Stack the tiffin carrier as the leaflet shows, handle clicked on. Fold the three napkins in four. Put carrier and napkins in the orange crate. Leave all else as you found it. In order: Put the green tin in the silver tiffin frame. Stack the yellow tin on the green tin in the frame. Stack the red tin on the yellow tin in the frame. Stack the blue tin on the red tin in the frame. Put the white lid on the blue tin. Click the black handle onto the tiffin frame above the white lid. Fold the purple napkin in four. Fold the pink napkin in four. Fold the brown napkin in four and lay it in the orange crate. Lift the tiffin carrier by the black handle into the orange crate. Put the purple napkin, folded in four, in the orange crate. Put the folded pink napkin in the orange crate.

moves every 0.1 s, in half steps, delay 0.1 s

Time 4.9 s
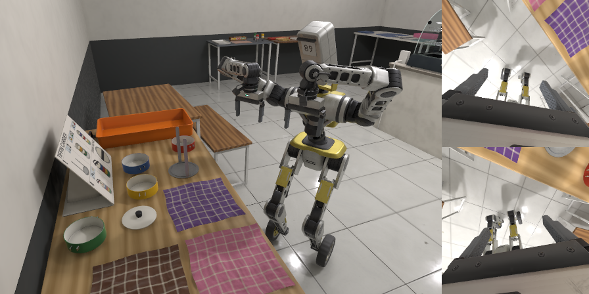C529 R530628547500600500420500559110e506584615 L572614482500600500420500559110e642571491

R498500504 L497500502 B507500500
B517500499
B528500500
B538500500
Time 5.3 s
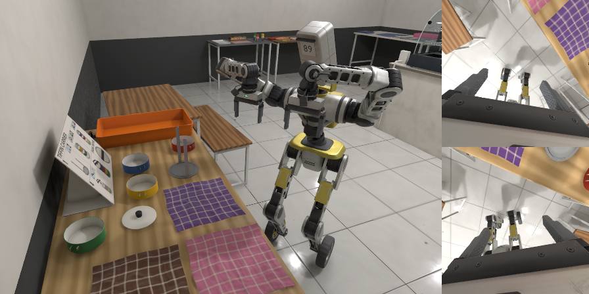C529 R527628544500600500419500559110e503585612 L570613479500600500419500559110e641571489

B546500500
R499500498 L499500498 B553500500
B559500500
B564500500
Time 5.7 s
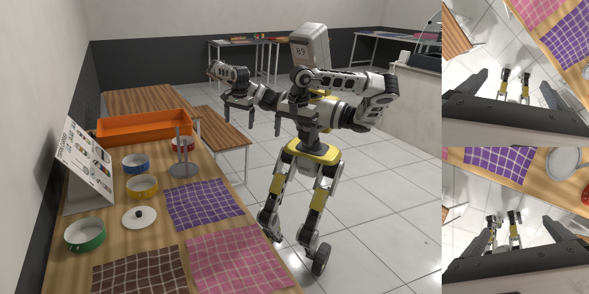C529 R515628527500600500419500559110e492585597 L558613462500600500419500559110e630571474

B568500500
B570500500
B570500499
B568500499
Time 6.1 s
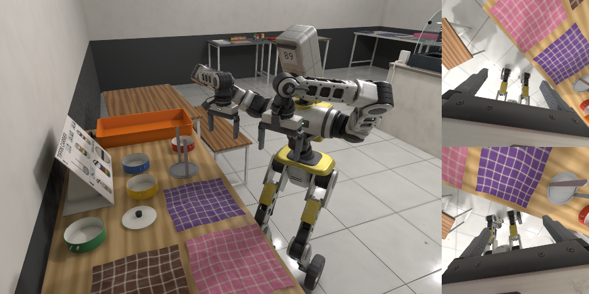C529 R498628504500600500419500559110e476585574 L541613438500600500419500559110e613571451

B565500500
B561500500
B556500500
B549500500
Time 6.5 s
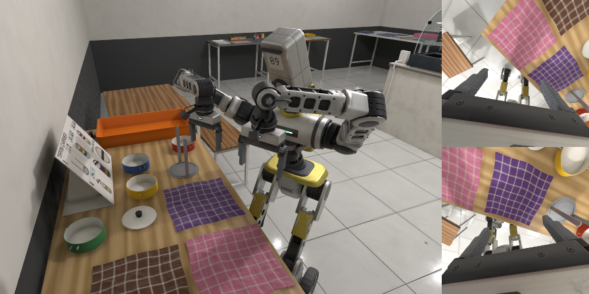C529 R482628482500600500419500559110e459585551 L524614416500600500419500559110e597571428

B540500500
B531500500
B522500500
B512500500
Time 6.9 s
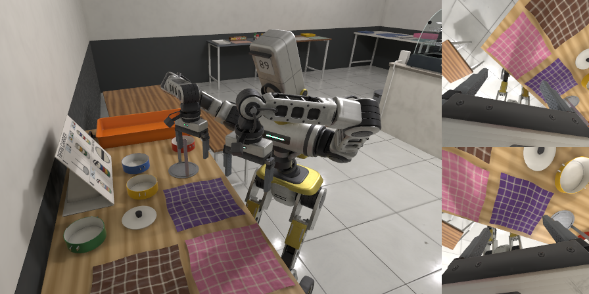C529 R473628469500600500419500559110e448585537 L515614404500600500419500559110e586571413

B503500499
B499500495
B499500490
B500500484
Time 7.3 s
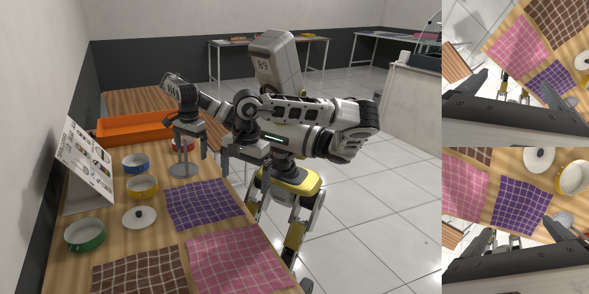C529 R471628468500600500420500560110e447585535 L513613402500600500420500560110e584571411

B501500479
B501500474
L498500501 B500500469
B500500464
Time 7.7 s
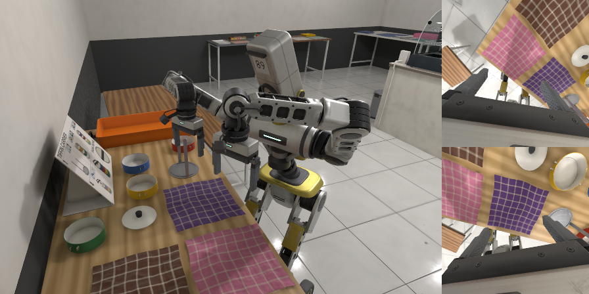C529 R468628474500600500424500565110e449584542 L506613406500600500424500565110e578571410

B500500458
B500500454
B500500449
R501500502 B500500445
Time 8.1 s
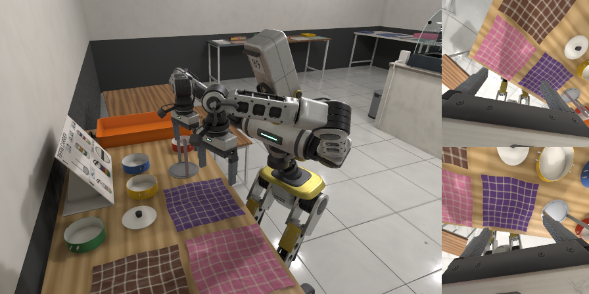C529 R465628487500600500433500574110e454585555 L493614414500600500433500574110e566571409

B500500441
B500500437
B500500433
R498500501 L498500501 B500500430
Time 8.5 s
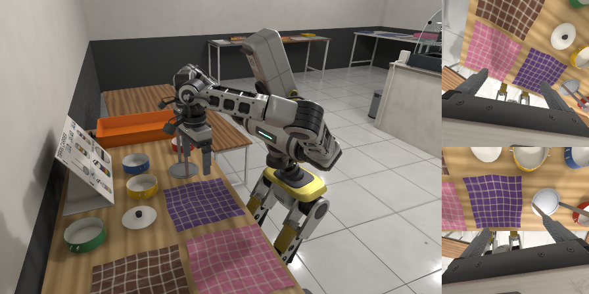C529 R463628505500600500447500585110e464585574 L478613428500600500447500585110e549571410

B500500427
B500500424
B500500421
B500500418
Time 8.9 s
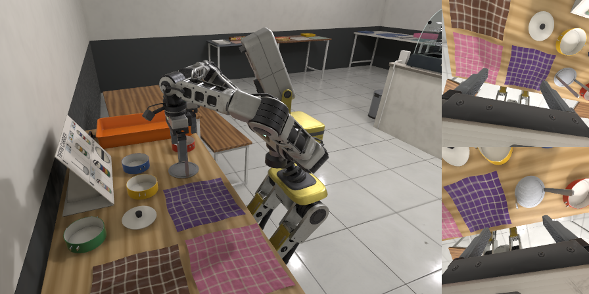C529 R464628524500600500464500593110e481585594 L464614446500600500465500593110e529571416

B500500417
B500500415
R503500501 B500500414
B500500413
